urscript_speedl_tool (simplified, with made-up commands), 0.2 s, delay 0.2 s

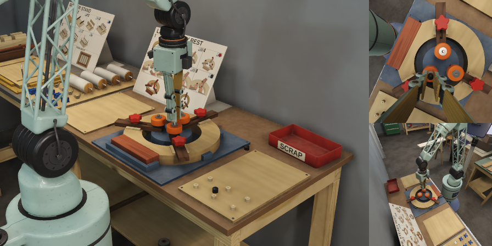R -39 699 1548, 0 100 0, 47 0 88, 17. Camera 827, 0 43 90, 100 1 0

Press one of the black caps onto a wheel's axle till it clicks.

speedl(in_tool([0.001, 0.000, 0.013, 0.00, 0.00, 0.00]), a=5)
rq_move(242)
